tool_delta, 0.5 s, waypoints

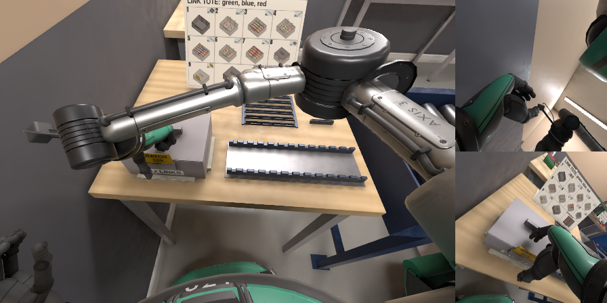R -163 375 263, 3 100 2, 13 -2 99, 83, tips 15 -3 125, 24 96 126, 7 96 125, -10 40 66, -21 39 60. L -269 289 47, 33 -61 71, 89 46 -2, 21, tips 15 -29 124, 21 -64 126, 4 -65 125, -12 -65 122, -28 -67 110. Base. Head -10 49. Camera 482, 1 81 59, 100 -1 0

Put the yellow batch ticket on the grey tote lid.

R481510456500501494500t500500500i500500500m500500500r500500500l500500499 L500500500t500500500l500500500
